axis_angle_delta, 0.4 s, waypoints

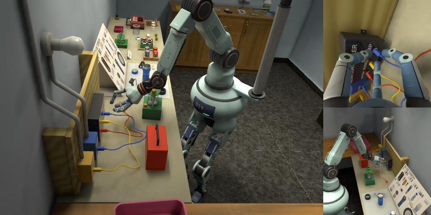R 526 -212 125, 57 -53 -62, -30 57 -76, 26, tips 0 -21 146, 18 10 147, -19 11 147. Base. Camera 1159 603 874, -62 -52 -59, -69 72 10

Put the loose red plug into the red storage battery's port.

position: -3.5 -2.0 0.5; rotation: 0.07 0.12 -0.99 17.6; gripper: 2.6; thumb: 0.0 0.0 0.0; index: 0.0 0.0 -0.1; middle: 0.0 0.0 0.0
